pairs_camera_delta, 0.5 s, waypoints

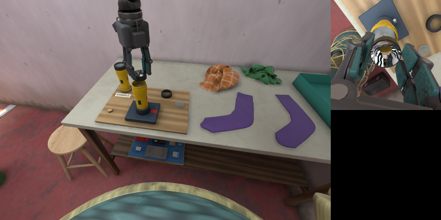R -93 -142 477, 0 70 71, 84 -39 38, 46. Camera 485, 0 -70 -72

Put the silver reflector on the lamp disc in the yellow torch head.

position x=-10 y=+0 z=+3 rotation rx=+0.2 ry=-0.3 rz=+0.3 grip=-3
